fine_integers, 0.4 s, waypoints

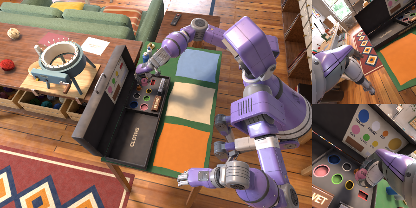R 652 -44 111, 0 0 -100, 100 -5 0, 31, tips 15 22 124, 24 67 125, 6 68 125, -11 43 56. L 325 482 208, 0 0 -100, -100 0 0, 96, tips 15 12 123, 21 -106 124, 4 -106 125, -13 -107 122. Base. Camera 401 717 1096, 13 -53 -84, -98 -18 -4
65170,-4375,11065,22796,21608,-75,3120,1492,2155,12417,2430,6719,12541,596,6832,12517,-1069,4278,5557,32517,48245,20783,-22212,22211,12,9600,1501,1199,12308,2112,-10567,12423,397,-10620,12530,-1256,-10690,12154,0,0,0

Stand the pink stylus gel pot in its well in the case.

63359,6805,10104,22789,21632,-53,1623,1592,3612,12129,2307,5942,12345,586,6187,12321,-1072,4281,5549,32509,48242,20785,-22215,22214,-2,9600,1500,1199,12308,2112,-10566,12423,397,-10620,12530,-1256,-10690,12154,-4,-7,0
